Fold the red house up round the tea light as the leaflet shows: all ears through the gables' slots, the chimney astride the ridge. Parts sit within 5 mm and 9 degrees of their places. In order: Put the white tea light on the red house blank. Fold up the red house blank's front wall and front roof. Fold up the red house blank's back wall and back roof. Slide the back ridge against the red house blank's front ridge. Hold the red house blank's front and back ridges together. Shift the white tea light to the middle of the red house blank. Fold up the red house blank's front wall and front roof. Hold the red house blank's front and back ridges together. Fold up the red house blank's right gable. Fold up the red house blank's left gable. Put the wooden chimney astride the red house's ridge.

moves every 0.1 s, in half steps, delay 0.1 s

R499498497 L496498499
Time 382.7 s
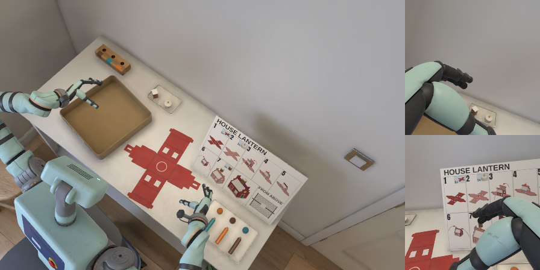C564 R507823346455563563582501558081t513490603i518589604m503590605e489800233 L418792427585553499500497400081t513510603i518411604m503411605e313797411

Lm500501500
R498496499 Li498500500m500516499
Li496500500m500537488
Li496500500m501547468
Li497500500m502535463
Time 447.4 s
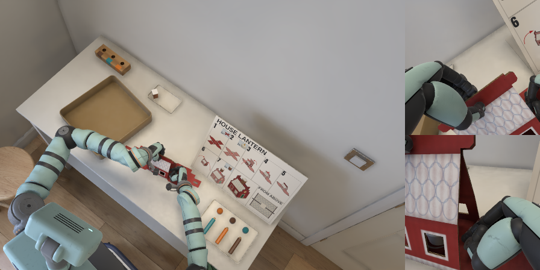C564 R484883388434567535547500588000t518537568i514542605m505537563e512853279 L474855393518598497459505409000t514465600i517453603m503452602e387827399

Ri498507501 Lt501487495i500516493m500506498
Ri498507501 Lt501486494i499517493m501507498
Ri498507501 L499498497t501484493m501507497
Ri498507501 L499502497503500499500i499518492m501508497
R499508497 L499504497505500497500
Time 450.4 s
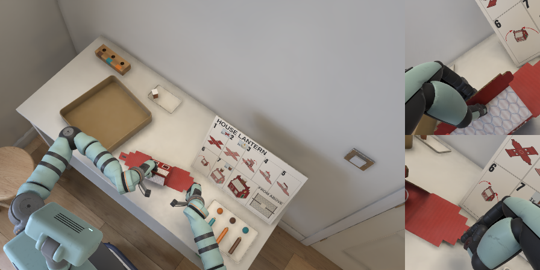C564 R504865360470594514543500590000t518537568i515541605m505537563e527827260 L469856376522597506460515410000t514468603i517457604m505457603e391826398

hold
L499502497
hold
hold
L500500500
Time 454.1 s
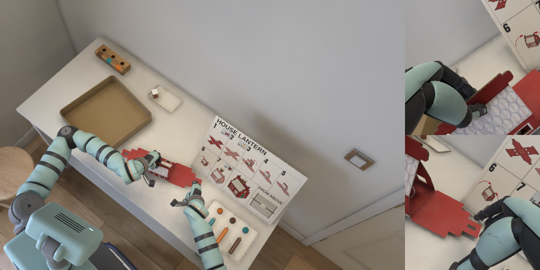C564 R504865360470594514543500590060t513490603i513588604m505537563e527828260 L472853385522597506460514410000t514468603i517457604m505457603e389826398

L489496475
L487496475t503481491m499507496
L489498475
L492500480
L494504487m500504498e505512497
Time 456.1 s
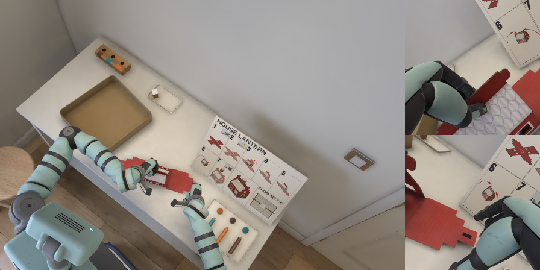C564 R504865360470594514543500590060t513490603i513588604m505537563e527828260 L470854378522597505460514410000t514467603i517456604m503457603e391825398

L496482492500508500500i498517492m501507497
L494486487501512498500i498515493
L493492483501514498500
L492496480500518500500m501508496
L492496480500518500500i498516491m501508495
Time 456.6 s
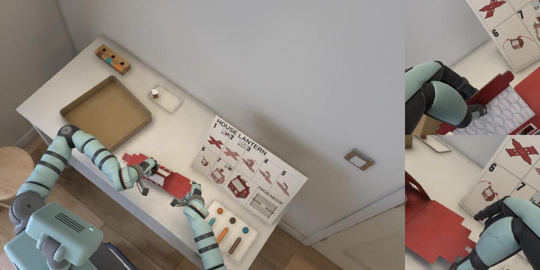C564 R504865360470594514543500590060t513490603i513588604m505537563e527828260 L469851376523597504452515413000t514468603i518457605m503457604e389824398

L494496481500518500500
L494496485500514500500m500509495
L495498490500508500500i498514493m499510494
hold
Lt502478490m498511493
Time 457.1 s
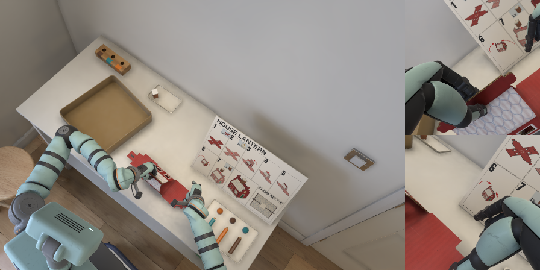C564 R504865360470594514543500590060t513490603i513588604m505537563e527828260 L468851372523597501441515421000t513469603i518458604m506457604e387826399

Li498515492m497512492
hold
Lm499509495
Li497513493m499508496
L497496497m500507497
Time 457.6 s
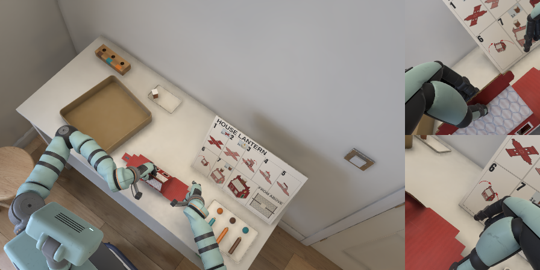C564 R504865360470594514543500590060t513490603i513588604m505537563e527828260 L468851371523597501441514421000t514469604i519458604m504458603e387826399

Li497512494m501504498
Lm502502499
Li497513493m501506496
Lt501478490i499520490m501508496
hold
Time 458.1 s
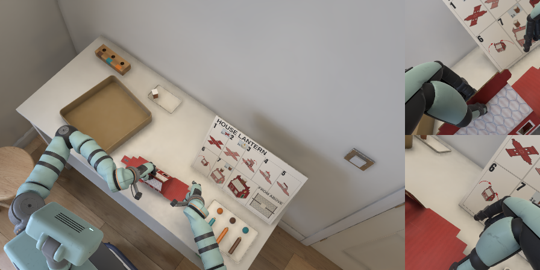C564 R504865360470594514543500590060t513490603i513588604m505537563e527828260 L468851371523597501441514421000t514467603i516457605m503457604e387826399

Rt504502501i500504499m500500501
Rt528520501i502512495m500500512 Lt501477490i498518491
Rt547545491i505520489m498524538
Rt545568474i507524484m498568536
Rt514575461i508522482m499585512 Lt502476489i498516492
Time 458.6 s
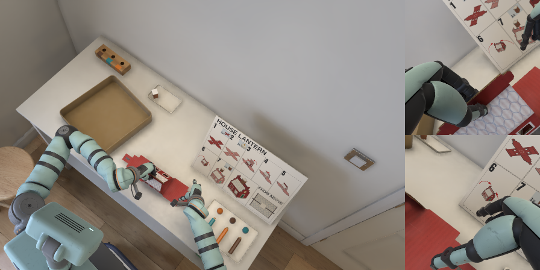C564 R504865360470594514543500590049t540507604i515599600m505538579e527828260 L468851371523597501441514421000t514469604i518458605m503458604e387826399

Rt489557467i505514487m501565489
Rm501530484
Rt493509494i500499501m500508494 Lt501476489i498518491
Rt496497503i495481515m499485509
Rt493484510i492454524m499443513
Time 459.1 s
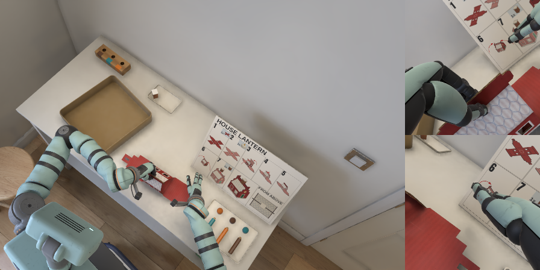C564 R504865360470594514543500590025t552584564i522619584m504624590e527828260 L468851371523597501441514421000t514469604i517458605m503458604e387826399

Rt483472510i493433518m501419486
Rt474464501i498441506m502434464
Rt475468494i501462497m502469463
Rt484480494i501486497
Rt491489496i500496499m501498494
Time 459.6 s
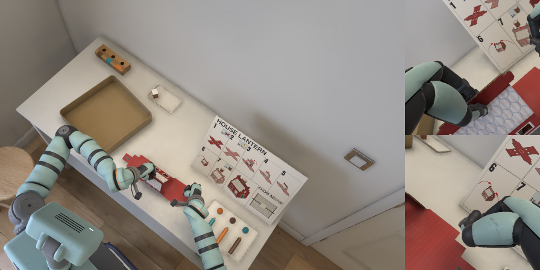C564 R504865360470594514543500590000t527548572i514545606m505538571e527828260 L468851371523597501441514421000t514469604i518458605m503458604e387826399

Rm500499496
R496498501501500503500i500497499 L499498497
R491500501504500508500i500498500 L499504497
R484502503508502515500 L499510497
R477506507511506523500 L501516498
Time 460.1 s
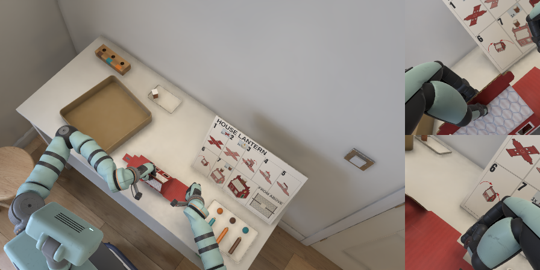C564 R503865360467593516543500590000t518537568i514540604m505536563e527828260 L468851371523597501441514421000t514469604i518458605m503458604e387827399

R471510509516506527500 L503514503
R468512508518506529500i500501500 L506508508
R467512510517508531500 L507504511
R467512510517506531500 L509504511
R474508508514506526500i500501500 L509504511
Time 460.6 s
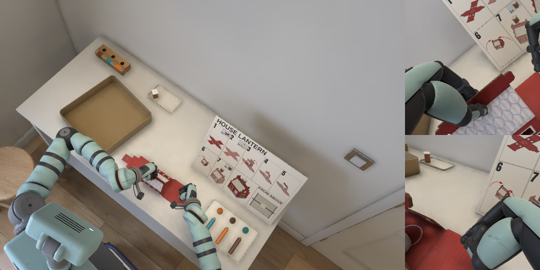C564 R495868363446579530548500588000t518537568i515538604m505536563e525838257 L469855373523597501441514421000t514469604i518458605m503458604e387830398

R482506504509504518500 L506502508
R489502502506502508500i500501500 L503502505
Ri500501500
R496496499502500501500
Ri500501500
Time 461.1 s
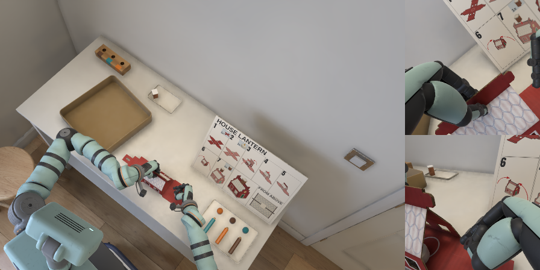C564 R491870365436568537551500586000t518537568i515538604m505536563e523845256 L471856375522597501441514421000t514469604i518458605m503458604e386831398

hold
R493506502500502500500
R482520509500504500500i500501500
R470534515500506500500
R459548520500508500500
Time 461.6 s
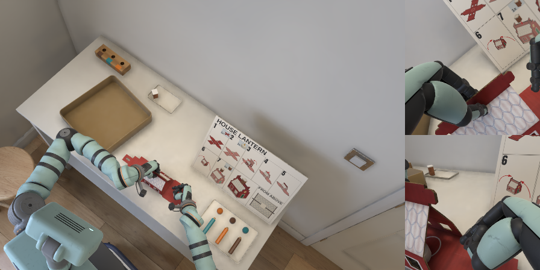C564 R489872366437567538552500585000t518537568i515537604m505536563e522847257 L471856375523597501441514421000t514469604i518458605m503458604e386831398

R462550519500508500500
R472540514i499500500
R485526508
R492514504i500501501
R496508501
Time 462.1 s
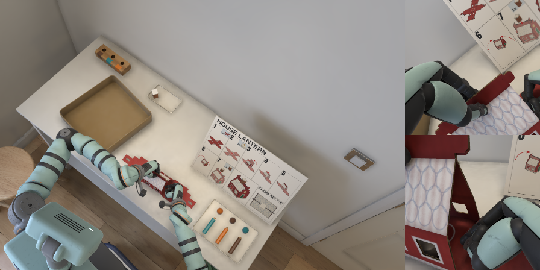C564 R481884370438567541556500583000t518537568i515536603m505536563e515858261 L471856375523597501441514421000t514468604i518458605m503458604e386831398

R496508499i499504502
Ri499506502
Ri498507502
Ri499505502
Ri499506502 Lt500481492i498515492m501506496
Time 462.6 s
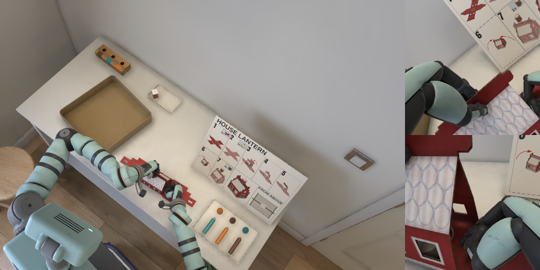C564 R481884370438567542556500583000t518536568i515535603m505536563e515859261 L471856375523597501441514421000t514468604i518458606m503458604e386831398

Lt500493498i499506498m500502499
Ri499507502 Lt500501500i500499500m500499500
Ri498508503 Lt500501500i500499500m500499500
Lt500502500i500496501m500498500
Ri498509503 Lt500501500i500497500m500498500
Ri498509503 Lt500503499i500494499m500494500
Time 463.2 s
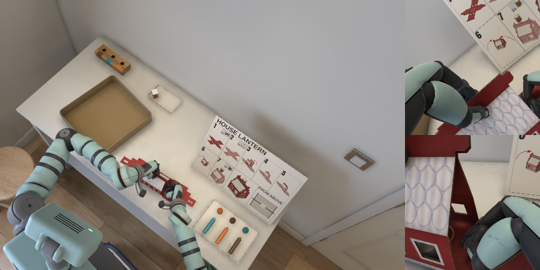C564 R481884370438567542556500583000t518536568i515536603m505536563e515859261 L471856375523597501441514421004t514472605i518455606m503456604e386831398

Ri498511503 Lt500510500i500486499m500488501
Ri497512504 Lt499517499i500480497m500483501
Lt499522499i500478496m500481501
Ri497513504 Lt499518500i500481499m501481500
Ri497512503 Lt499516500i500485501m501482500
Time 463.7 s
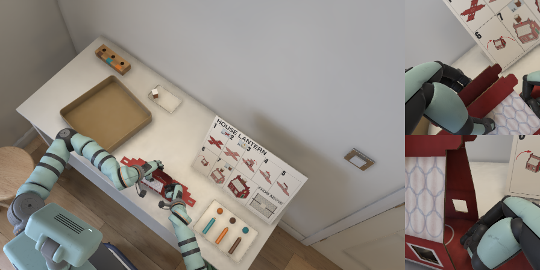C564 R481884370438567542556500583000t518537568i515537603m505536563e515859261 L471856375523597501441515421045t513491604i518433603m503436605e386831398

Lt500515500i500485502m500482500
Ri497515504 Lt500512499i500489501m500483500
Ri497514504
Li500496499
Ri497515504
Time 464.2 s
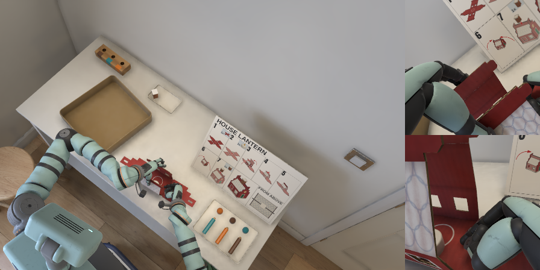C564 R481884370438567542556500583000t518537568i515537603m505536563e515859261 L471856375523597501441515421081t513510603i518413605m503411605e386831398

Ri497514504
Ri497515504
hold
hold
Ri497515504
Ri497516504
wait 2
Ri497517504
Ri496518504
hold
Ri496519504
Ri497518504
hold
Ri496519504
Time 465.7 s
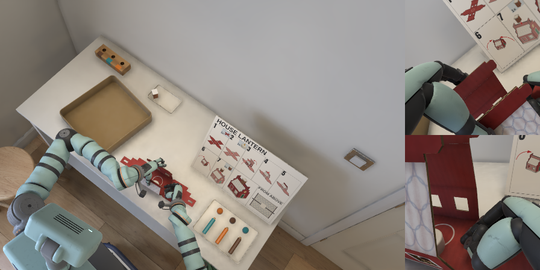C564 R481884370438567542556500583000t518537568i515538604m505536563e515859261 L471856375523597501441515421081t513510603i518411604m503410605e386831398

Ri496520504
hold
Ri496519504
L499494502
L499492502
Ri497518503 L499486502
L500482500
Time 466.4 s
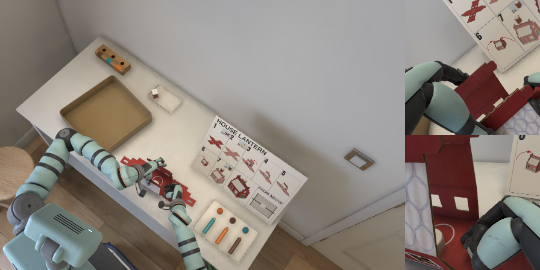C564 R481884370438567542556500583000t518537568i515539604m505536563e515859261 L471855375523597501441515421081t513510603i518411604m503410605e387831398

L500480500
Ri497516505 L498476499
Ri497514505 L497476501
Ri497513504 L499478502
Ri497512503 L499478502
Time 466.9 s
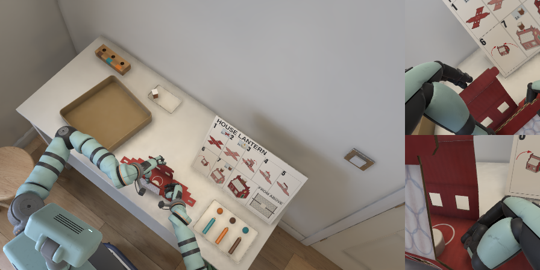C564 R481884370438567542556500583000t518537568i515539604m505536563e515859261 L471849375523597501441515421081t513510603i518411604m503410605e387827399

Ri498511503 L499476502498500499500
Ri497513504 L494476506492500497500
Ri498510503 L487476514486498497500
Ri498508503 L480478523480496495500
Ri498507503 L478482528475496494500
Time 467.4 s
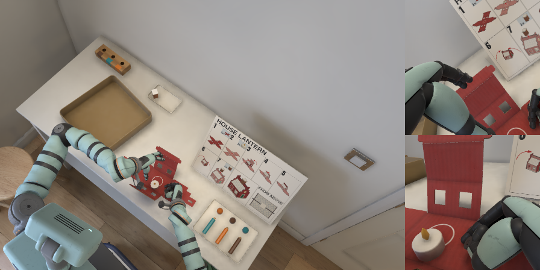C564 R481884370438567542556500583000t518537568i515539603m505536563e515859261 L469843377525597494442510419081t513510603i518411604m503410605e385823400

Ri498508503 L479486525479496495500e462514506
Ri498506502 L486490516486498497500e476512502
Ri499506502 L493492508492500497500
Ri498508502
Ri499505502
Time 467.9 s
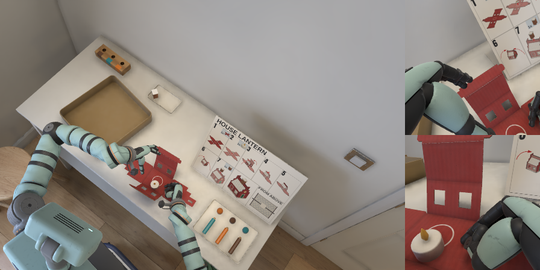C564 R481884371438567542556500583000t518537568i515538603m505536563e515859261 L465840381529594481443500417081t513510603i518411604m503410605e376825401

Ri498507503
hold
Ri499504502
Ri499502501 L500500500
Ri500501500
Ri500501500 L500500500
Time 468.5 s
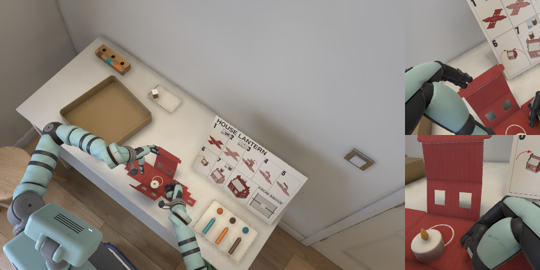C564 R481884371438567542556500583000t518537568i515537603m505536563e515859261 L466840381529594481444500417081t513510603i518411604m503410605e376825401

Ri500501500
Ri499502501
Ri499501501
Lm500501500
Ri500499500 Li498500500m500512500
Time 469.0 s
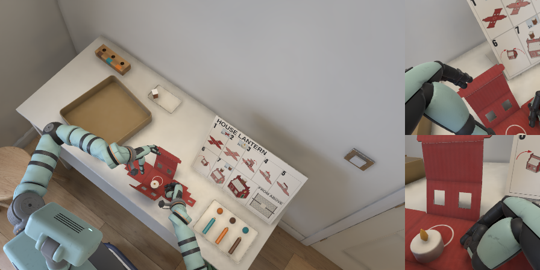C564 R481884371438567542556500583000t518537568i515536603m505536563e515859262 L466841381529594481443500417081t513510603i518411604m503410605e376825401

Ri500497499 L500498500i497500500m500534491
Li496500500m501547472
Li497500500m502538460
Li498500500m502519468
Ri500499499
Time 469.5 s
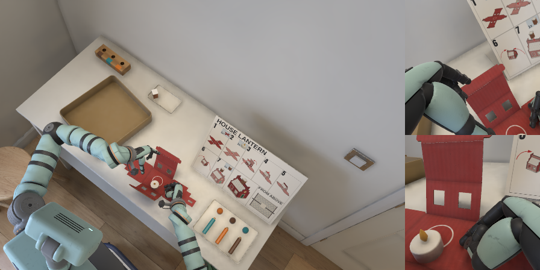C564 R481884371438567542556500583000t518537568i515535602m505536563e515859262 L466841382529594481444500417062t513510603i514411604m505461573e376825401

Ri500500499 Lm500501494
hold
L498500499498500499500t500491501i499505501
L498506499496504499500t500485501i500510501
L496516501493510496500t500485501i500511501
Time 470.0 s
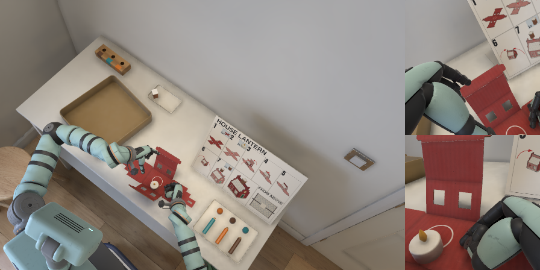C564 R481884371438567542556500583000t518537568i516534601m505536563e515859262 L466841382529594480443500418054t513505604i513414605m505463562e376825401

L493526502490516492500t500490500i500512500
L492536504487522489500t500494500
L492540506486526487500t500497500i500501500
Ri500499500 L490542505486526487500i500501500
L490544503484526486500t500490500i500511500m500500499
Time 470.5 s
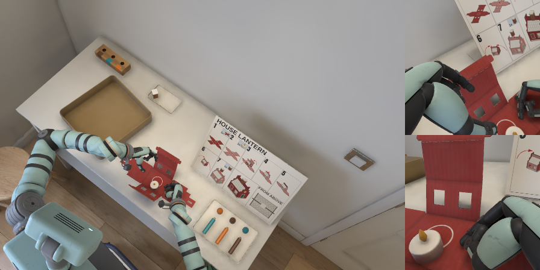C564 R481884371438567542556500583000t518537568i516534601m505536563e515859262 L464850382531588464428497431034t513492605i513427605m505463562e367837399

Ri500498500 L492544504484526486500t500501500i500502500m500501500
Ri500498499 L492544506484526486500t500502500
Ri500498499 L492542504484526486500i500496500
L493540502485524489500
L495532503489520490500m500499500
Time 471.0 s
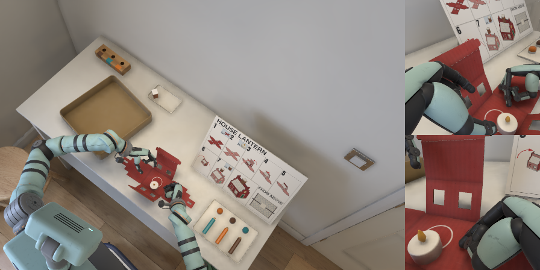C564 R481884371438567541556500583000t518537568i516531600m505536563e515859262 L462862383530576443413498451032t513492605i513429605m505464562e358851394

L496522501492514491500
Ri500501501 L498512499496508494500
Ri500502501
hold
hold
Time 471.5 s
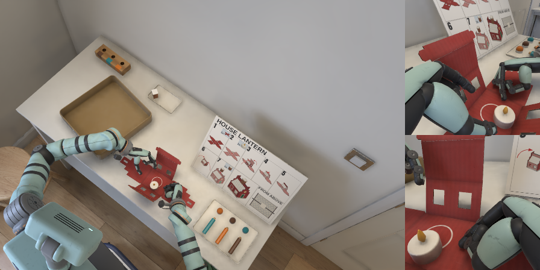C564 R481885371438567541556500583000t518537568i516531600m505536563e515859262 L461867383529571436409500459033t513492605i513429605m505463562e357856390

Ri500500501 L503508491
L508518482
Ri500501501 L516530472
L522538467e522534480
Ri499503501 L518538470
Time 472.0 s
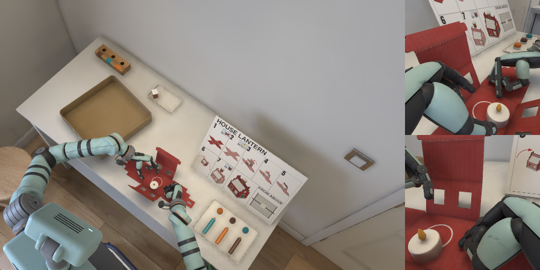C564 R481884370438567541556500583000t518536568i516531601m505536563e515859261 L464872379529572436409500459033t513492605i513429605m505463562e358859389

Ri499503501 L513532475
L509526480
Ri499503500 L506522483
Ri498504501 L504516489
L503510492
